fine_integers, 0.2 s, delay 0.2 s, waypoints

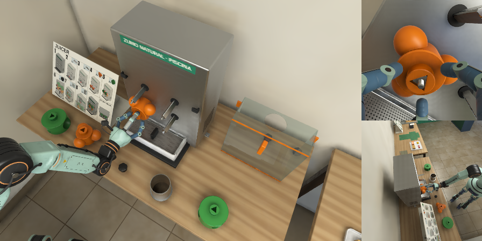R 599 -399 200, 91 -41 2, -41 -90 16, 60, tips 0 -37 147, 31 18 146, -34 20 147. Base. Camera 40 -637 1095, 53 4 -84, 10 -99 2
59948,-39865,20024,19392,-2546,19047,5967,0,-3701,14673,3147,1834,14632,-3449,2041,14676,0,0,0

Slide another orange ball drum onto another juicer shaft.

59018,-39138,19949,19397,-2555,19055,5844,0,-3720,14682,3134,1797,14601,-3266,1894,14681,28,-8,0
